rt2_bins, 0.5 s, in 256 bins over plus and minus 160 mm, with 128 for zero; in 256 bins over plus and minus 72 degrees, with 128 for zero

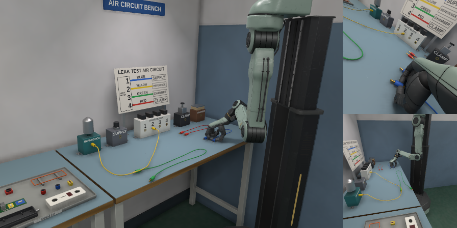R 155 -326 816, 8 11 -99, 82 -57 0, 0, tips 22 43 127, 25 68 129, 8 53 84, -13 49 75. Base. Camera 616 1113 1413, -13 -95 -28, -99 12 3

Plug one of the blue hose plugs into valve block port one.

0 129 128 137 128 128 128 254 128 128 128 128 128 127 128 128 124 128 129 124 128 128 128
